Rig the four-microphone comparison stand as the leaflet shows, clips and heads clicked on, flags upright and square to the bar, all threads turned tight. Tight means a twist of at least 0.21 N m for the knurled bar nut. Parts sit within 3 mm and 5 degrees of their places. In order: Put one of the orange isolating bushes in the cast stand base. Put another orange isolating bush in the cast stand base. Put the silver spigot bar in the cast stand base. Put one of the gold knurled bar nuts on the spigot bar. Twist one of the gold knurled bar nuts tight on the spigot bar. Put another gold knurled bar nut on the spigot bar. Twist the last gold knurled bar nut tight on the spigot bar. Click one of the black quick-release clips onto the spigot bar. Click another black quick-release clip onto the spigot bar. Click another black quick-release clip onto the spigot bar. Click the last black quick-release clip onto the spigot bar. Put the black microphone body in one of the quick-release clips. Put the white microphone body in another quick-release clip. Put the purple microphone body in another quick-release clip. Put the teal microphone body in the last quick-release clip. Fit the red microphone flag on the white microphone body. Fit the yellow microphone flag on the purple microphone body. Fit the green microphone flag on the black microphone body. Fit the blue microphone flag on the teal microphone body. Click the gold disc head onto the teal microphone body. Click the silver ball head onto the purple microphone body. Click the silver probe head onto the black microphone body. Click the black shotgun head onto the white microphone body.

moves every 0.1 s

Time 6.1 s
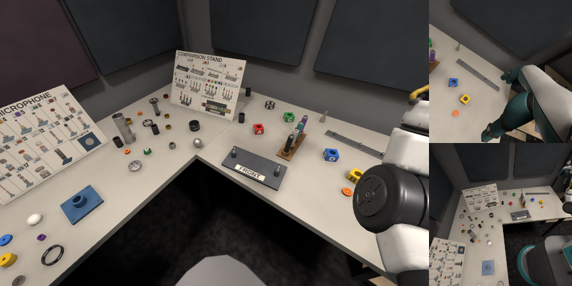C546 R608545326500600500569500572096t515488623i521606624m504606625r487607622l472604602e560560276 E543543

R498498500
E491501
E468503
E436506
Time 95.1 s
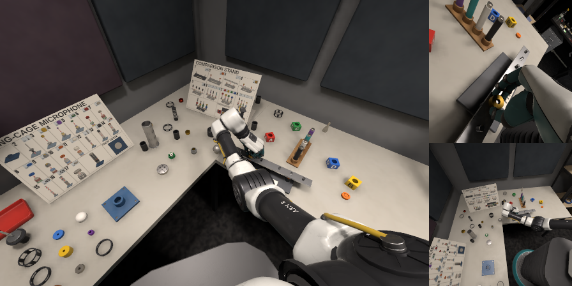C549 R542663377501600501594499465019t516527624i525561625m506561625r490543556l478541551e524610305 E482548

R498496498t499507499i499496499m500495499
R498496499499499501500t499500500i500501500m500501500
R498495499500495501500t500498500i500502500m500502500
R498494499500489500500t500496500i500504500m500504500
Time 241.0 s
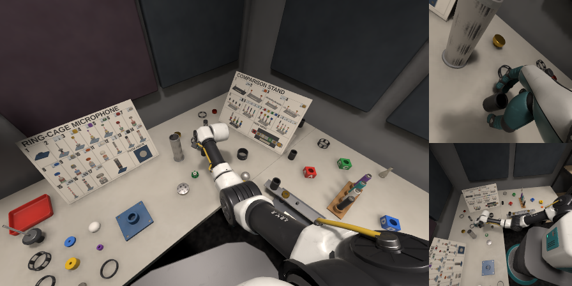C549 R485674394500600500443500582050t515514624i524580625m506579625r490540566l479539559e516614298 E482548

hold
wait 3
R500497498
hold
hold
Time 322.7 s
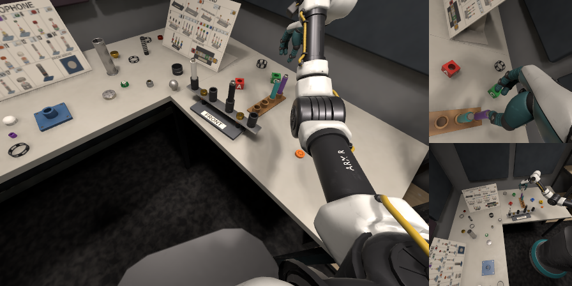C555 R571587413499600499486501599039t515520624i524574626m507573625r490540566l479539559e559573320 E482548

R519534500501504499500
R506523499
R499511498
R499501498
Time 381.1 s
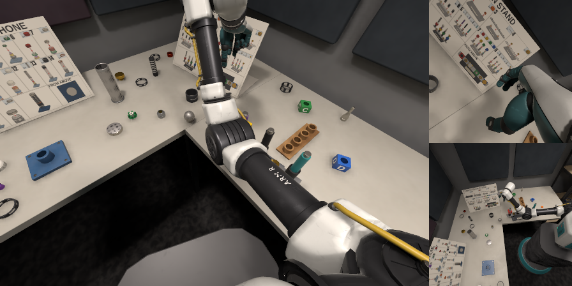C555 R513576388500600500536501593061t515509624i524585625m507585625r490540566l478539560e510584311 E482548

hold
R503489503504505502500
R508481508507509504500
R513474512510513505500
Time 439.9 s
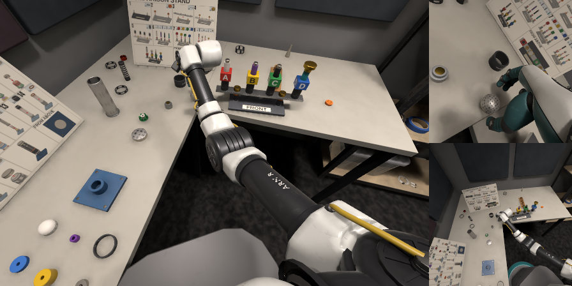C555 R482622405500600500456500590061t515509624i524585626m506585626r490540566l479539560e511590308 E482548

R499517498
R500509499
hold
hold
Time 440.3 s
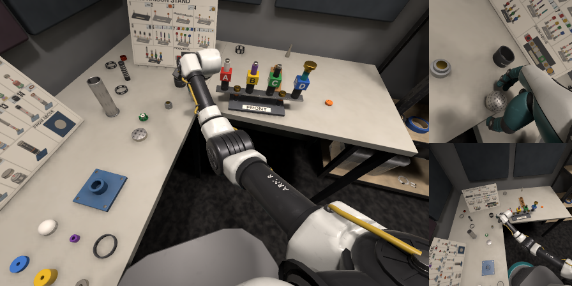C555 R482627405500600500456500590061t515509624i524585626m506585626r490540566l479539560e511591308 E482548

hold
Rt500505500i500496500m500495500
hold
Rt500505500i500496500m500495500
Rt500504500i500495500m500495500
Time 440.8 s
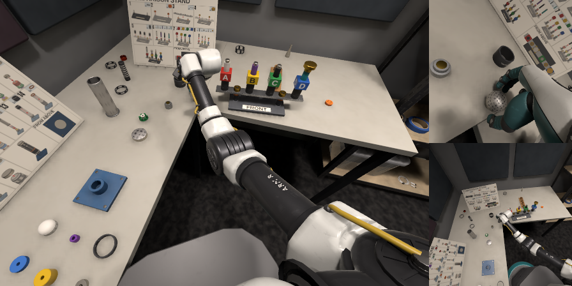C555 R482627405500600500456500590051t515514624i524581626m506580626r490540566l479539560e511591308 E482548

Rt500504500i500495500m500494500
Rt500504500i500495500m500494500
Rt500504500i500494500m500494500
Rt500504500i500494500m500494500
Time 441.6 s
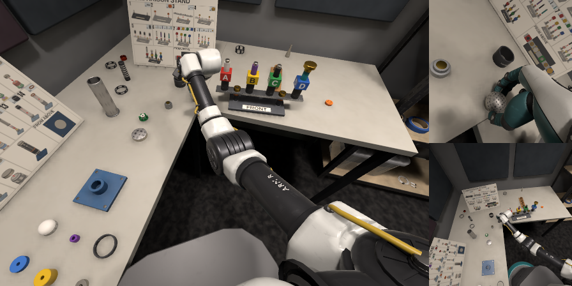C555 R482627405500600500456500590036t515519625i524570626m506570625r490540566l479539560e511591308 E482548

Rt501516497i499493498m500492497r500500497l501500497
hold
R499497498t501516497i499493498m500493498r500500497
R499495499r500500497l501500497
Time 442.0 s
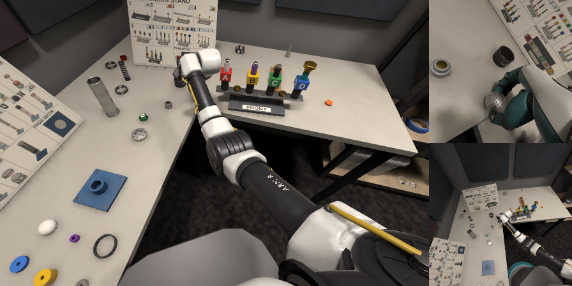C555 R482626405500600500456500590033t515521624i524569625m507568625r490540563l479539557e511591308 E482548

R499489499m499493498
R500480499i499492498m499492498r500500497
R500468498t501516496r500500497l500500498
R500457498t501517496l500500498
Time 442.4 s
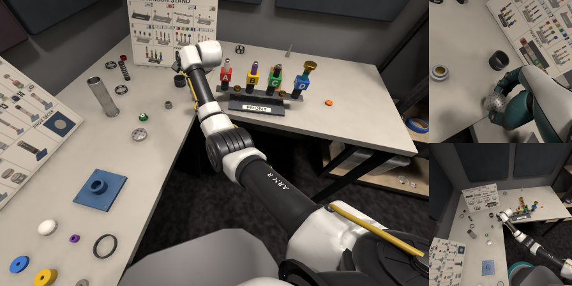C555 R482619405500600500456500590033t515521624i524569625m506568625r490540559l479539554e511589308 E482548

R499447499r500501497l500501498
R499440499
R501435498t501517496i499491498m500491497l500501499
R504435498500501500500t501518496r499501499l500501499
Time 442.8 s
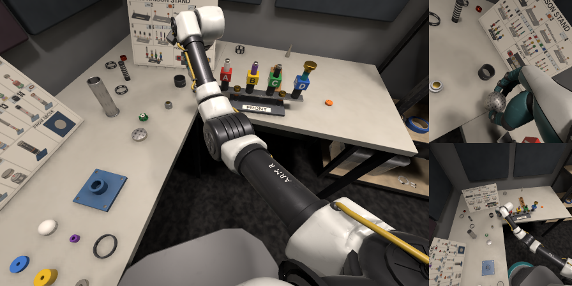C555 R483597405500600500456500590033t515521624i524569625m506568625r490541557l479540552e509581312 E482548

R512437497500502500500
R523441497500503500500r499501499l500501499
R536452496500505500500t502519496r500502499
R548463496500506500500
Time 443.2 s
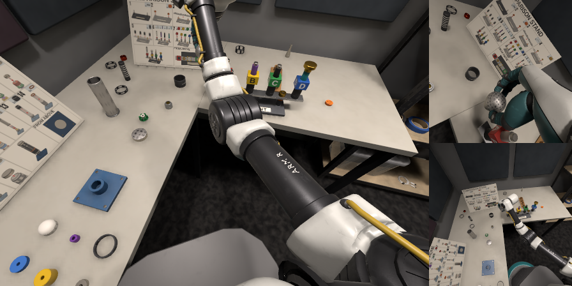C555 R493576405500600501461499592032t515521624i524569625m506568625r490542556l478541551e512571317 E482548

R556476495500507500500i499490498m500490497
R561485495500508500500t501520495
R563492495499509500500
R563495495499509500500t501521495i498490497m500490496
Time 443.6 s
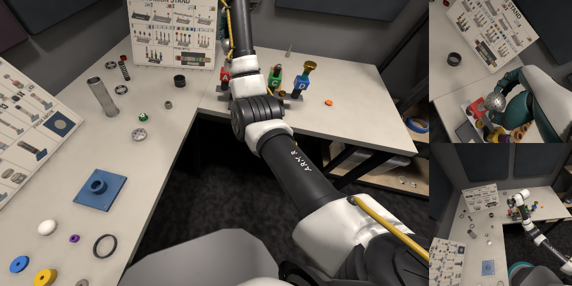C555 R516571403500600500471500596032t515521624i524569626m506568626r490543556l478541551e524574320 E482548

R562495495500508500500
R561496494500508500500
R549502495500506500500
R530512496500504499500
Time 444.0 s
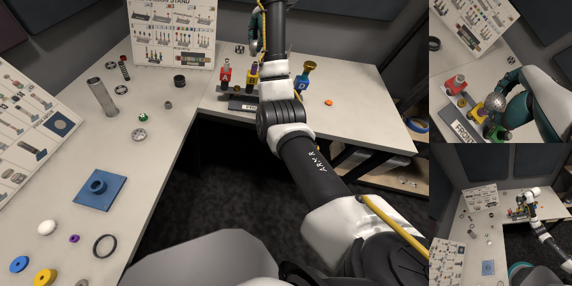C555 R537572402499600500480499598032t515521624i524569625m507568625r490543556l478541551e539577321 E482548

R512516498500502499500
hold
R500501499
R499498498500500500500
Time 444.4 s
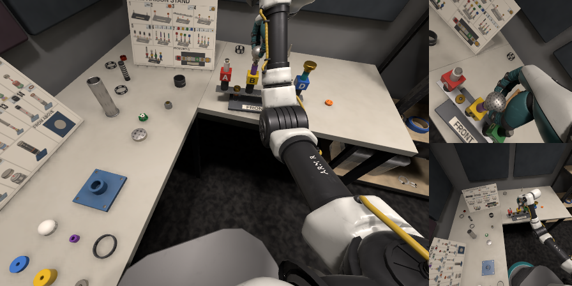C555 R539576402500600500481500598032t515521624i524569625m507568625r490543556l478541551e542580319 E482548

R500498498
hold
R500499500501500498500
R500501501501500497500
R499502501
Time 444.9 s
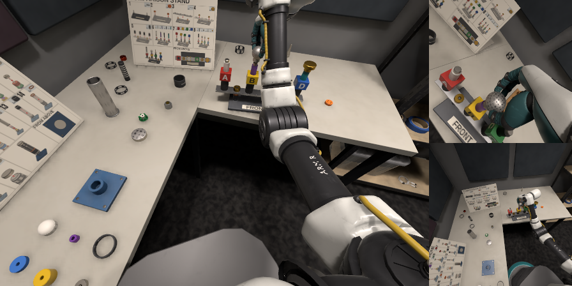C555 R539576402502600501481499598032t515521624i524569625m507568625r490543556l478541551e541580319 E482548

R499503500
R499504498
R500505498
R500504498
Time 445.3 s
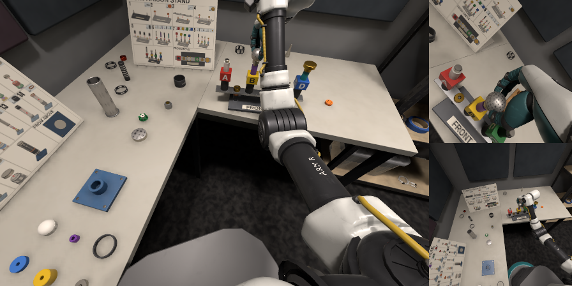C555 R539578402503600501481499598032t515521624i524569625m507568625r490543556l478541551e541582319 E482548

R500504499
R499507499
R499510499
R499513499
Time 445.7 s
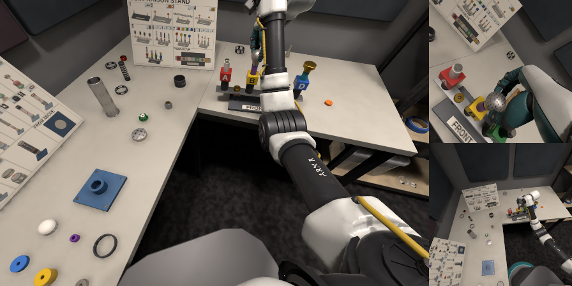C555 R539580403502600502481499598032t515521624i524569625m507568625r490543556l478541551e542583319 E482548

R499515499
R500514499
hold
hold
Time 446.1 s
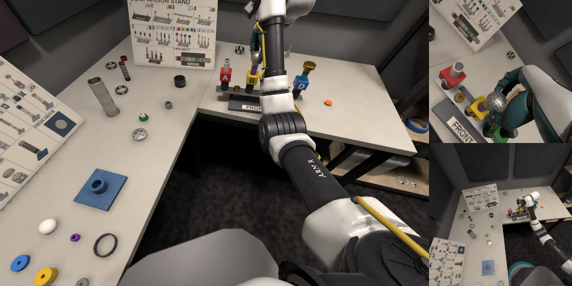C554 R539581403502600502481498598033t515521624i524569625m507568625r490543556l478541551e542584319 E482548

hold
R499507499
R499504498
R499501498
R500499498
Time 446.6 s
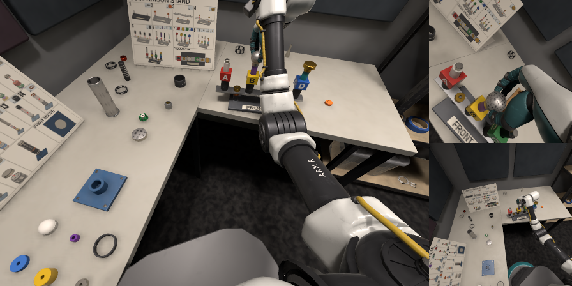C555 R539581403502600501481499598032t515521624i524569625m507568625r490543556l478541551e542583319 E482548

R499496498
R499494498
R499493498
R500494498
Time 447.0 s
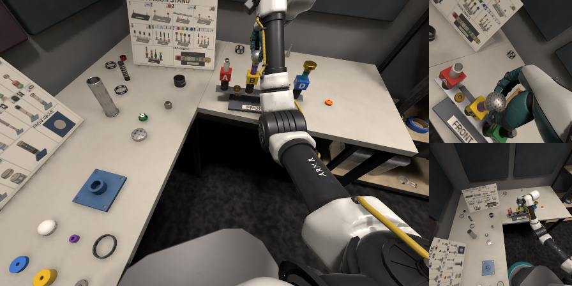C555 R539580402503600501481500598032t515521624i524569625m507568625r490543556l478541551e541583318 E482548

R499498498
R499501498
R499502499
hold
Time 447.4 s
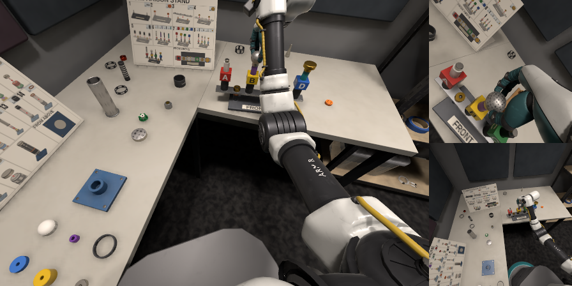C555 R539580402503600501481499598032t515521624i524569625m507568625r490543556l478541551e542583318 E482548

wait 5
R499499498
hold
hold
Rt501510498i499495499m500495499
Rt500501500i500499500m500499500
Rt500498500i500502500m500502500
Rt500496500i500504500m500504500
Rt500491500i500511500m500513500r500499502l500499501
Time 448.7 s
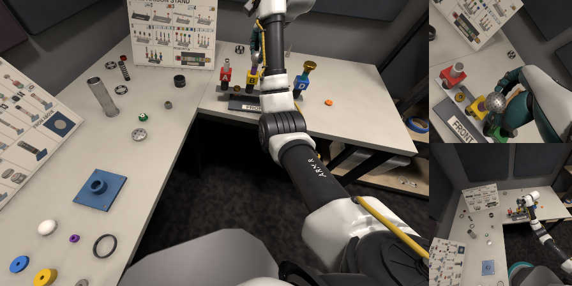C555 R539580402503600501481499598037t515518624i524571625m507570625r490543556l478541551e542583318 E482548

Rt500487500i500515500m500517500r500497503l500498505
Rt500492500i500511500m500512500r500498506
Rt500497500i500505500m500504500r500499504
Rt500501500
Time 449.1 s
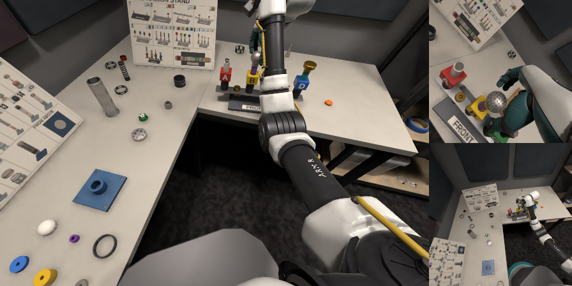C555 R539581402503600501481500598062t515508625i524584625m507585625r490540561l478539555e542583318 E482548

Rr500500502l501500502
hold
Rr500500502
R500492498r500500502l500500502
R500483498r500500502
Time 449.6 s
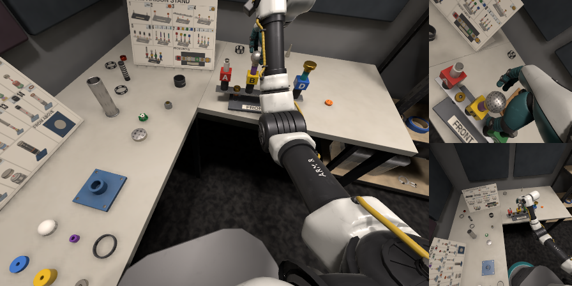C555 R539579402502600501481500598060t515509625i524584625m507584625r490540564l479539558e541583318 E482548

R500469498r500500502l500500502
R499458498r500500502
R499451499
R499450498
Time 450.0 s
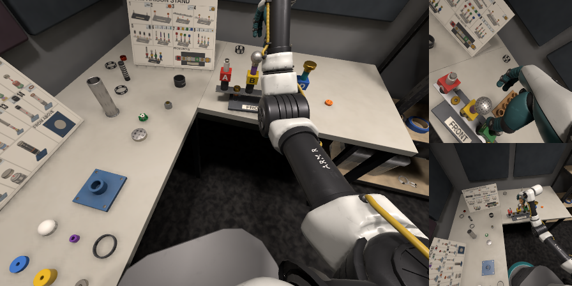C555 R539564402502600501481500598060t515509625i524584625m507584625r490540566l478539560e539573322 E482548

R499455498
R499465498
R499478499
hold
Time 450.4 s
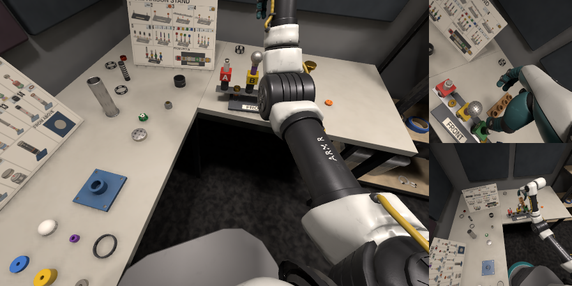C555 R539553402502600501481500598060t515509625i524584625m507584625r490540566l478539560e537562324 E482548

R500496499
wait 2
R499498498
B501496502
B504488507
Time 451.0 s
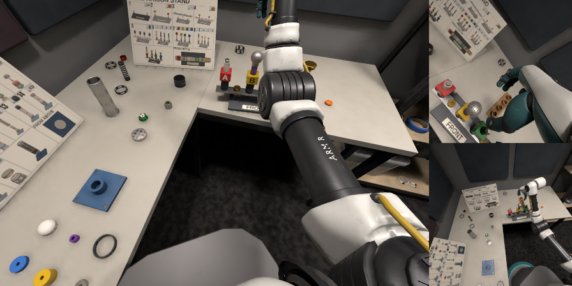C555 R539553402503600501481500598060t515509625i524584625m507584625r490540566l478539560e538561325 E482548

B507478513
B511468518
B514460523
B516453527
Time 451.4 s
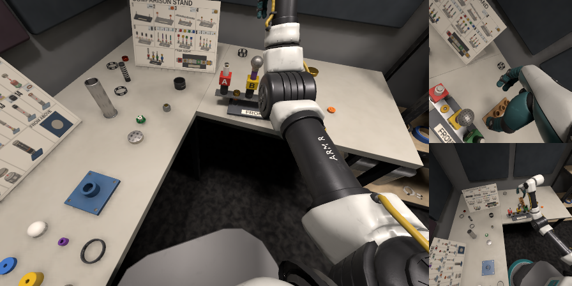C555 R540553403503600501481499598060t515509625i524584625m507584625r490540566l478539560e538561325 E482548

B518446531
B521440535
B523437537
B524434539
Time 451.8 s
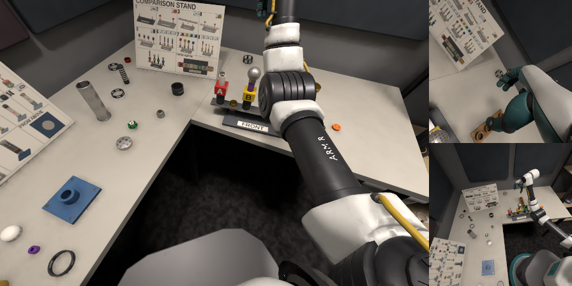C555 R540553403502600501481499598060t515509625i524584625m507584625r490540566l478539560e537561325 E482548

B525431540
B525431540
B525431540
B523434539
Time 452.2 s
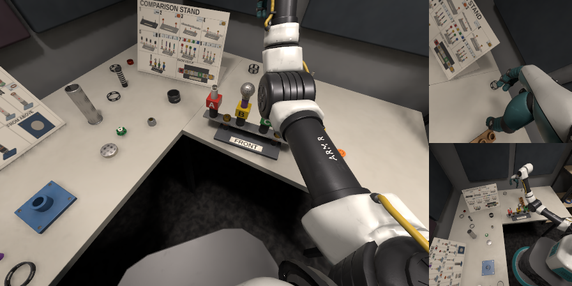C555 R539553402502600501481500598060t515509625i524584625m507584625r490540566l478539560e537561324 E482548

B522437538
B521442535
B518448530
B516454526
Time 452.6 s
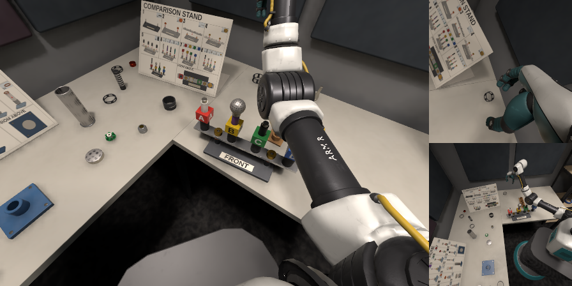C555 R539553402502600501481500598060t515509625i524584625m507584625r490540566l478539560e536561324 E482548

B513462522
B510471517
B506481512
B503490506
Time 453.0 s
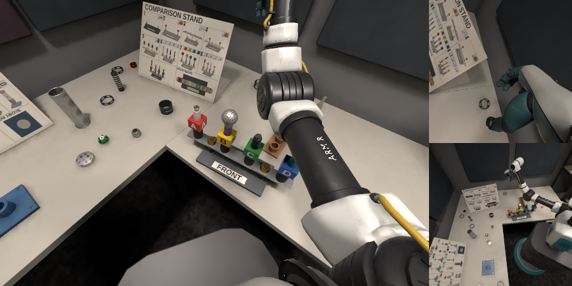C555 R539553402502600501481500598060t515509625i524584625m507584625r490540566l478539560e536561323 E482548

hold
hold
hold
hold
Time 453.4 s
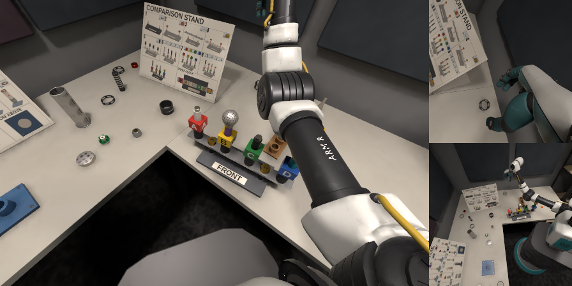C555 R539552402503600501481499598060t515509625i524584625m507584625r490540566l478539560e537561325 E482548

hold
hold
hold
hold
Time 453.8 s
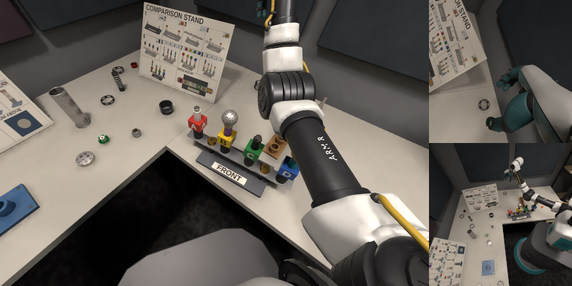C555 R539553402502600501481500598060t515509625i524584625m507584625r490540566l478539560e537561324 E482548

hold
hold
R502498498t500501500i500499500m500499500
R513498497500502500500t500504500i500495500m500495500
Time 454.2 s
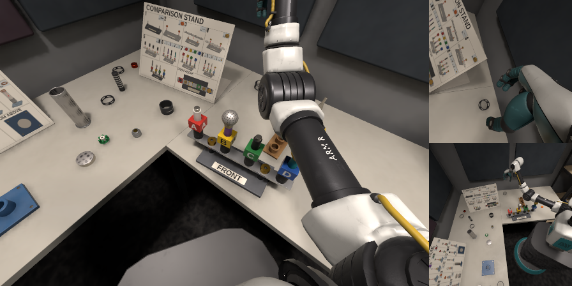C555 R540553402503600501481500598060t515509625i524584625m507584625r490540566l478539560e537561324 E482548

R527498496500504500500
R543498494500507500500t500504500i500495500m500495500
R553498493500508501500t500504500i500496500m500496500
R558498492500509501500t500504500
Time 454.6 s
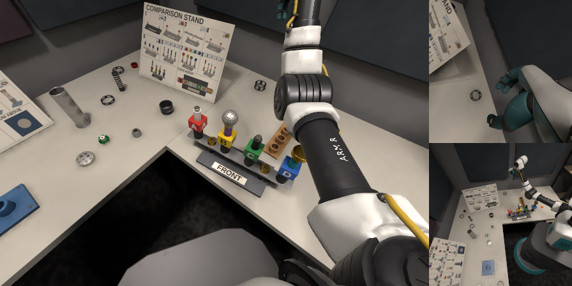C555 R557553400502600500490500599048t515514625i524578626m507578625r490540566l478539560e546562324 E482548

R560498492500509501500t500501500i500499500
R558498492500509500500t500507499i500496499m500496499r500500499l500500499
R559498493500509500500t500502500i500498500m500498500r500500499l501500500
R558498493500509500500t500508499i500496500m500496499r500500498l500500498
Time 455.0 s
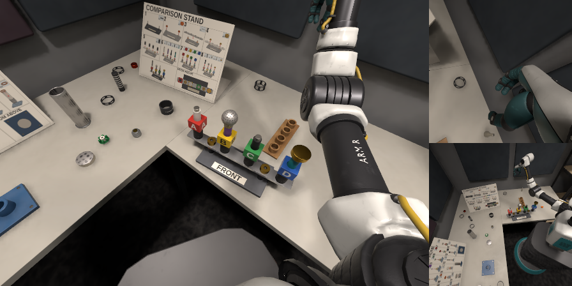C555 R579553398501600500502500600041t515519624i524575625m507574625r490540565l479539559e560561322 E482548

R559498493500509500500t500498500i500501500m500502500r500500501l500500501
R559499492500509500500r500500501
R559502492501509501500l500500501
R555511492501508500500i500501500
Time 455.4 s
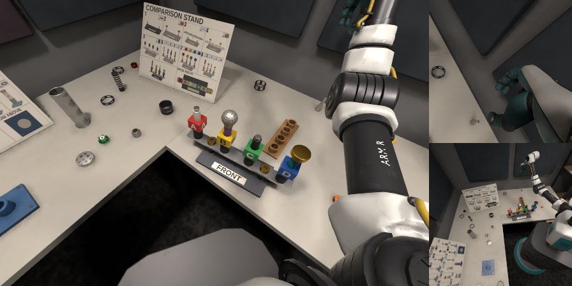C555 R602554396500600500514500599043t515518624i524576625m507576625r490540566l478539560e572557319 E482548

R551522493500508500500
R540537495500506500500
R529547496500505500500
R515554497
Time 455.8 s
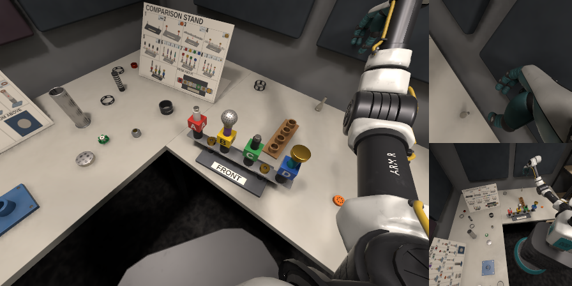C555 R617569394500600500521500598044t515517624i524576625m507576625r490540566l478539560e582563313 E482548

R506556497
R501558498
R499558498
R499558498
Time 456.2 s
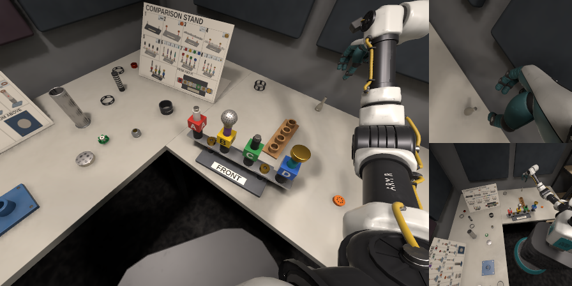C555 R618592394500600500521500598044t515517624i524576625m507576625r490540566l478539560e590577303 E482548

R499556498
R499546498
R499533499
R498517499
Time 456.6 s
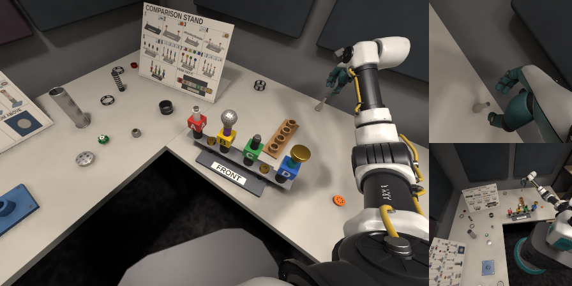C555 R618609394500600500521500598044t515517624i524576625m507576625r490540566l478539560e593585297 E482548

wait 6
R499497498
hold
hold
hold
